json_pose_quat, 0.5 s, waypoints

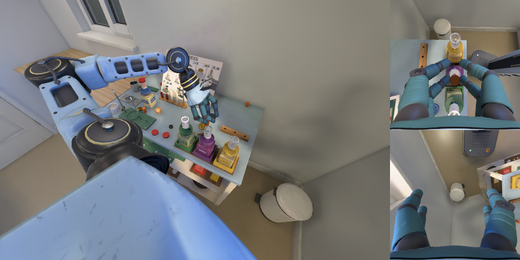R 342 -335 413, 0 0 -100, 0 100 0, 112, tips 19 -66 131, 19 66 131, -19 66 131, -19 -66 131. L 373 270 275, 19 -54 -82, -94 -34 0, 15, tips 18 15 131, 19 -16 131, -19 -16 131, -19 16 131. Base. Head 48 52. Camera 102 56 633, 41 46 -79, 74 -67 0
{"right": {"position": [0.342, -0.335, 0.413], "rotation": [0.001, 0.000, 1.000, 0.000], "gripper": 0.112, "thumb": [0.019, -0.066, 0.131], "index": [0.019, 0.066, 0.131], "middle": [-0.019, 0.066, 0.131], "ring": [-0.019, -0.066, 0.131]}, "left": {"position": [0.373, 0.270, 0.275], "rotation": [0.173, 0.781, -0.548, 0.245], "gripper": 0.015, "thumb": [0.018, 0.015, 0.131], "index": [0.019, -0.016, 0.131], "middle": [-0.019, -0.016, 0.131], "ring": [-0.019, 0.016, 0.131]}, "base": [0.000, 0.000, 0.000], "head": [0.837, 0.907]}

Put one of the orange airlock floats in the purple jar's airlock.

{"right": {"position": [0.343, -0.335, 0.413]}, "left": {"position": [0.376, 0.261, 0.257], "thumb": [0.018, 0.016, 0.130], "middle": [-0.019, -0.006, 0.127], "ring": [-0.019, 0.007, 0.128]}}
